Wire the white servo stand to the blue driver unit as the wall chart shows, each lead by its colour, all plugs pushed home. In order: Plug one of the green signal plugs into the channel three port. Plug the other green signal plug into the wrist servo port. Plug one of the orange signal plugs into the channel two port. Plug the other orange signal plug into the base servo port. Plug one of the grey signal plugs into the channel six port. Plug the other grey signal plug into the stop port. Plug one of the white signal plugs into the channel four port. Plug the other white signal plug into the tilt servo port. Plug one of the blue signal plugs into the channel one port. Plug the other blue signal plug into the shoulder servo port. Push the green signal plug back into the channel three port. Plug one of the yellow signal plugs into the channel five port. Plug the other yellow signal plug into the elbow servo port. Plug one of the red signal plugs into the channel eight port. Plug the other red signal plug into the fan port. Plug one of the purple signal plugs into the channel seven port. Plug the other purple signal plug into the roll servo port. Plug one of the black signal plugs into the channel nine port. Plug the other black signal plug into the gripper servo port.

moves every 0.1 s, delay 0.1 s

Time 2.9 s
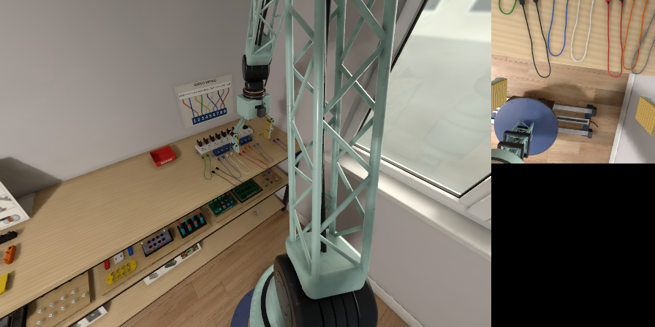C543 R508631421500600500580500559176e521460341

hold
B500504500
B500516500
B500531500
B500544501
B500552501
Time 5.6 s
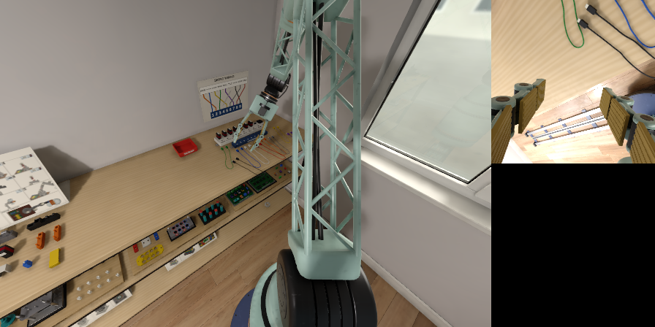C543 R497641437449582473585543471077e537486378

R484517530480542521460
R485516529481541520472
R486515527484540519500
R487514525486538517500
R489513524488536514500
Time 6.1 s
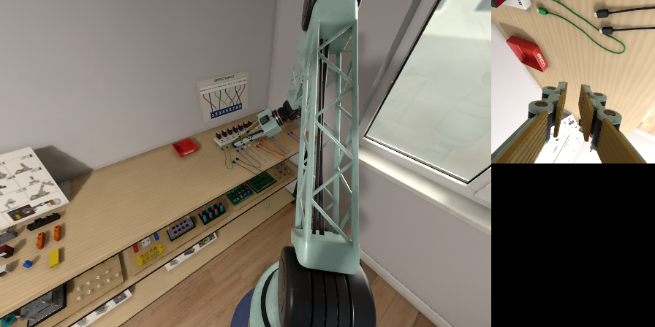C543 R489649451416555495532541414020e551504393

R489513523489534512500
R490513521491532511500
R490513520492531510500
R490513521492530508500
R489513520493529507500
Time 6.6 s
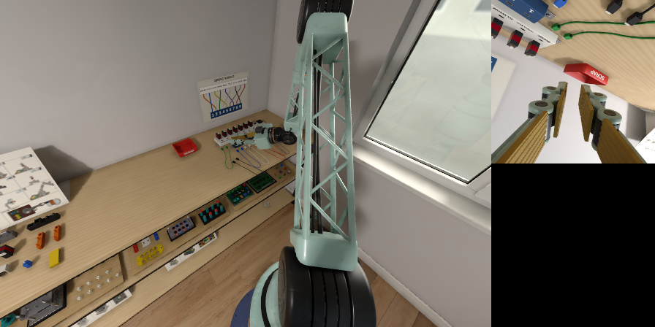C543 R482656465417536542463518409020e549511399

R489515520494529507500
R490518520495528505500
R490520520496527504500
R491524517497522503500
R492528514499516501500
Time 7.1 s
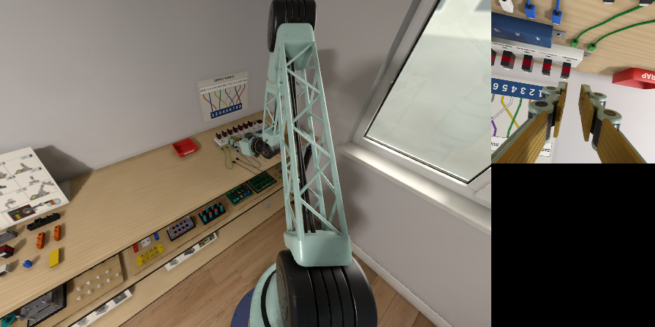C543 R477664476440534572423502436020e528518404

R494525510500509500500
R495518505
R498509501
hold
hold
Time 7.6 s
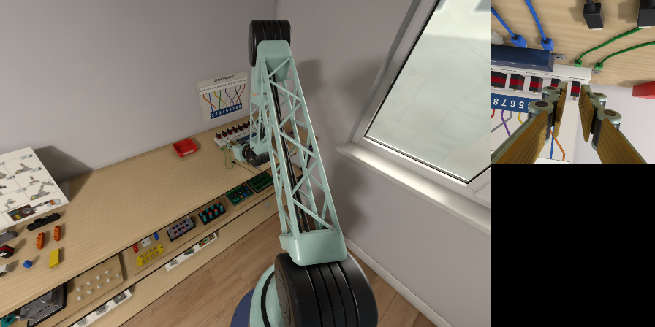C543 R474675481450534580415500447020e517528409

hold
hold
R495506507
R490512513
R488518515
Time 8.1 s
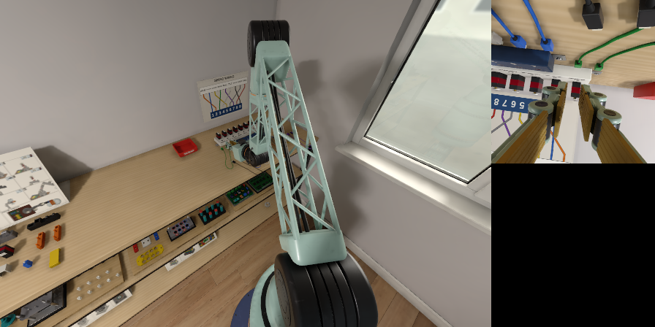C543 R473675482451534580415500447020e515529410

R490520512
R493517508500500500500
R497512503
R501505500
hold
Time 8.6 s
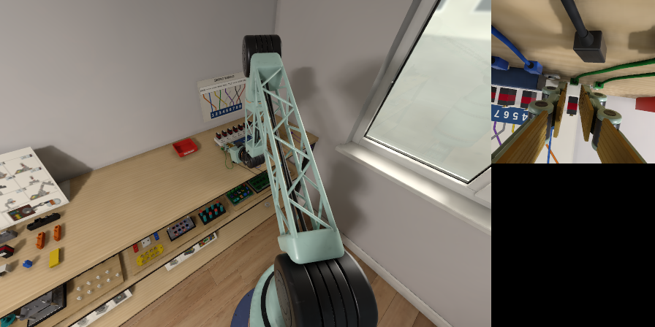C543 R469684487450534580415500447020e512537414

hold
R500500499500500500480
hold
R500500500
hold
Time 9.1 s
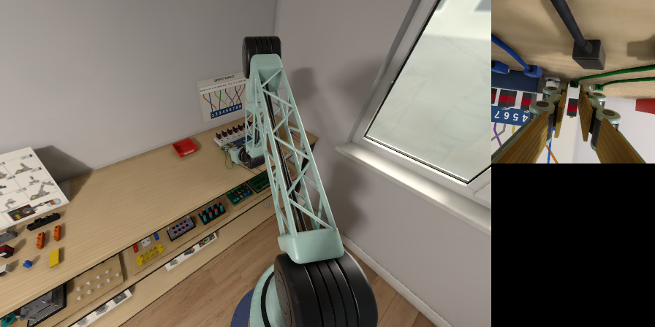C543 R469684487450534580415500447012e512538414

hold
hold
hold
R500493500
R500484500499499500500
R500469500496497501500
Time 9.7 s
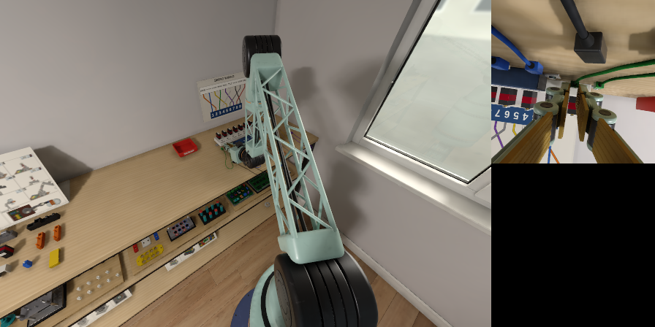C543 R469684487450534580415500447011e512537413

R501459502493494503500
R502463504489490503500
R504474506486486503500
R505482506485485503500
R507485506486486502500
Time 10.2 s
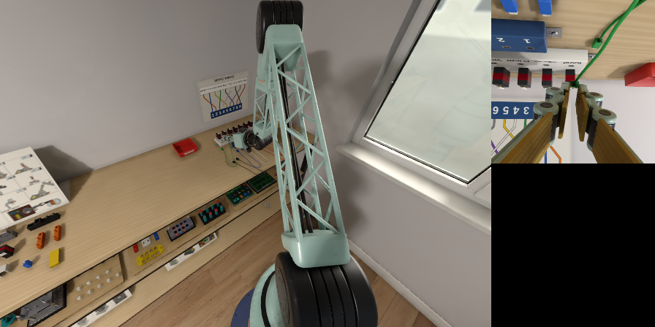C543 R469667489440541568422488439011e522517404

R507488506487487500500
R508489508487488498500
R509490509488488496500
R509491510490489494500
R509492510491489493500
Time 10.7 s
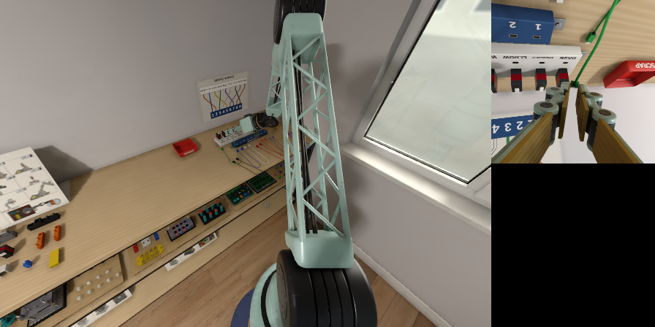C543 R473660493427557539439472426011e534511400

R510493512492490491500
R512495514492489489500
R512497515492489488500
R512500515492491486500
R511502514491492485500
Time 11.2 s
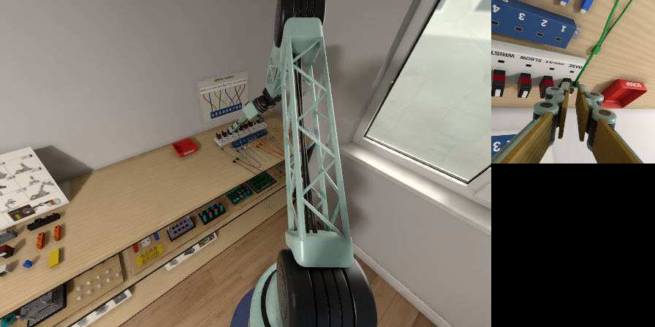C543 R480657500434574514449469420011e535513401

R510503513491493484500
R509505512490496480500
R508506511488499477500
R508507510488501474500
R508510510489503471500
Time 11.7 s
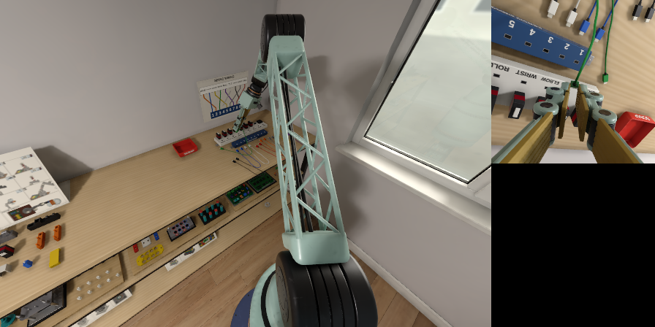C543 R486659506462592492445470422011e526525408

R507511509489506469500
R506512508491509469500
R505514506493509471500
R504516504495509475500
R502523502496507481500
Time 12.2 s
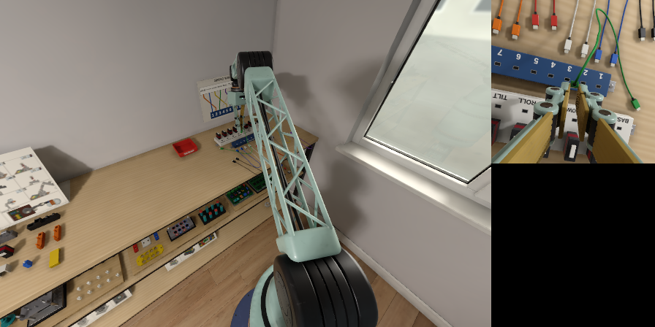C543 R491664511507597477424491436011e507549417

R500527500497504487500
R498524499498502493500
R499516498
R499508499
hold
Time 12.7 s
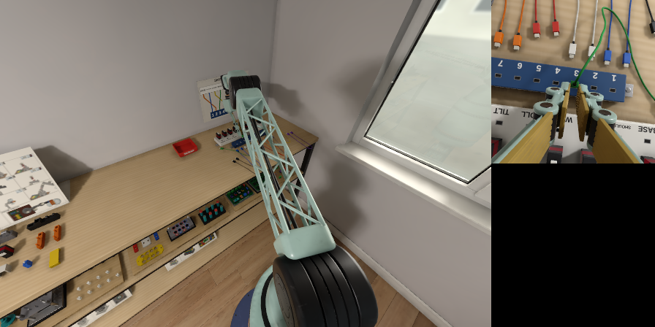C543 R491674512522594473419502441011e498570422

hold
hold
R500502498
R501503497
R501503498
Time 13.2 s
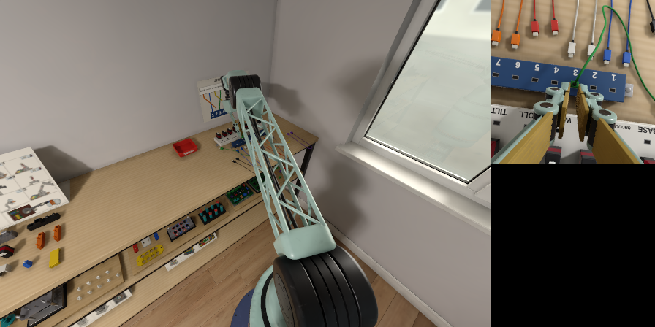C543 R491675512521594473419501441011e498569422

R500502500
R500503500
R500503500
R500503500
R500504500
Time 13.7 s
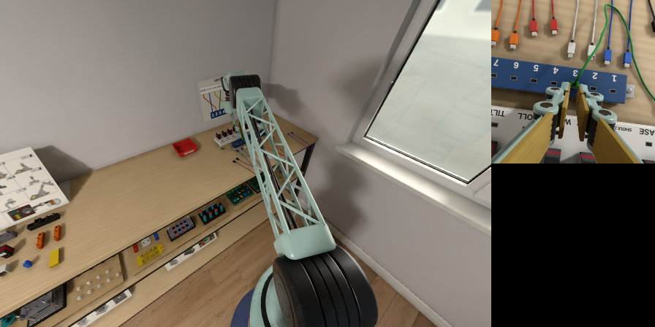C543 R491676511521594473419501441011e498569422

R500505500
R500507500
R500510500
R500511500
R500509500
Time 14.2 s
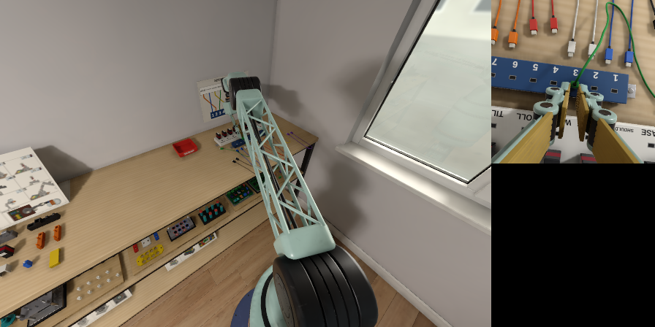C543 R491678511521594473419501441011e498571422

hold
hold
R500504500
R500502500501500501510
R500502500501500501509
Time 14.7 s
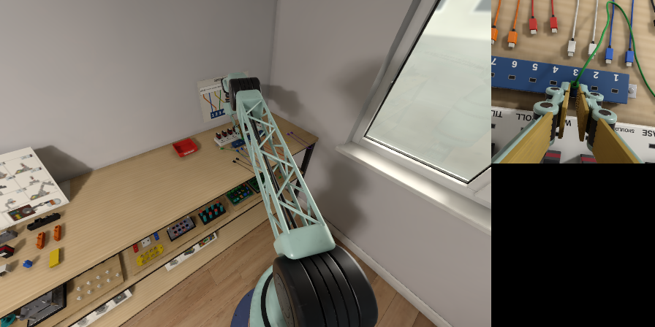C543 R491678511521594473419501441011e498571423

hold
hold
R500498500
R498492502
R496483505500499500500
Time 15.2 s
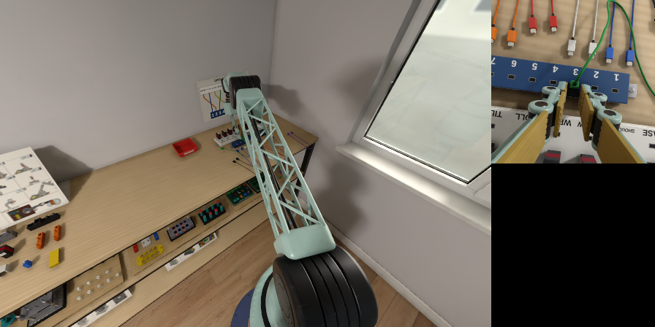C543 R491678511521594473419501441020e498570422

R493469509500499501500
R490458511500498503500
R489459507500494510500
R489467501500490516500
R491475497501488520500
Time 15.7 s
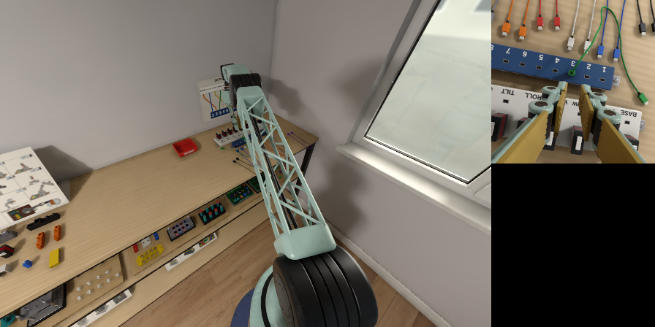C543 R487660515514596475424494435020e499568422

R492485493502487522500
R493491489504487524500
R493494485505488526500
R492495483507488528500
R492497481508488529500
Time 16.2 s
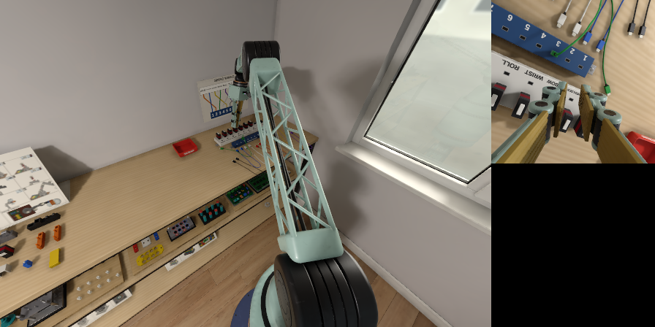C543 R482654510480596480449473418020e511541415

R491497479510489529500
R491500479511491529500
R492501478510492529500
R492505479511493528500
R491510479512496527500
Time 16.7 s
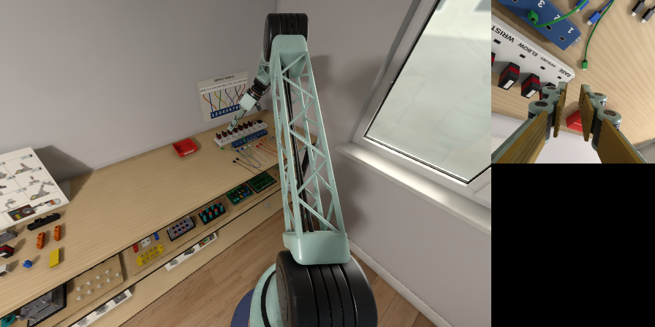C543 R476655498439579490480473406020e528524408

R491513479512497526500
R492517481513498525500
R492523483513501524500
R491528483514503523500
R491531488511503517500
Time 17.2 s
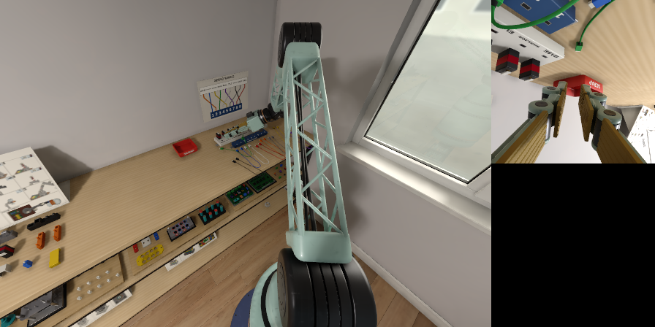C543 R471663488412547505491492401020e540529411

R490533494506502511500
R491527498503500505500
R494519499
R498508499
hold
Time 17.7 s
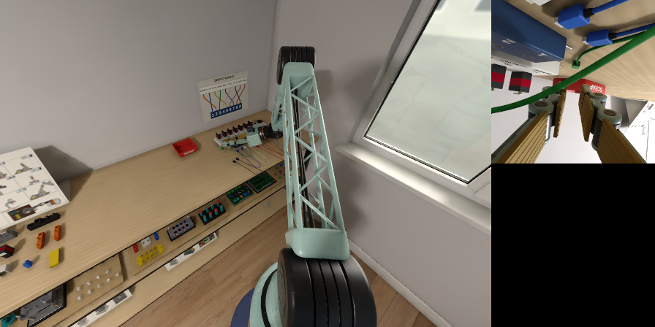C543 R467676486406534510490501401020e542545418

hold
hold
R495505501500501500500
R491510501500502500500
R490515501500502500500
